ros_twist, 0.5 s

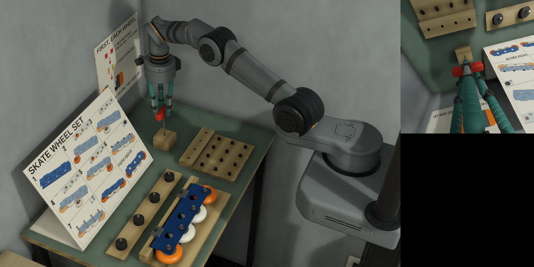R 700 -110 151, -2 4 -100, -51 86 5, 30. Base. Camera -27 1135 1304, 32 -68 -66, -90 -43 1

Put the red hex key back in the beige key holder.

twist: {linear: {x: -0.002, y: -0.002, z: -0.007}, angular: {x: 0.02, y: 0.01, z: 0.00}}
gripper: {position: 0.000}
cmd_vel: {linear: {x: 0.000, y: 0.000}, angular: {z: 0.000}}
